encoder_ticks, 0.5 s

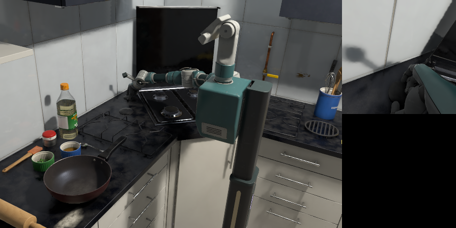R joints 71 39 -79 38 -127 42 -105, 766 -437 899, 30 20 -93, 57 -82 1, 30, tips 16 16 108, 16 78 108, 6 44 69, -10 40 62, -22 39 57. Torso joints 736. Base. Camera -250 1185 1751, 36 -82 -45, -90 -42 6
2852,2495,1152,2481,607,2524,858,30,16,16,108,16,78,108,6,44,69,-10,40,62,-22,39,57,736,0,0,2048

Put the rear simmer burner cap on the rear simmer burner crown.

2865,2509,1152,2506,606,2545,862,15,16,21,107,17,73,107,6,44,70,-10,40,62,-21,40,56,736,0,0,2048
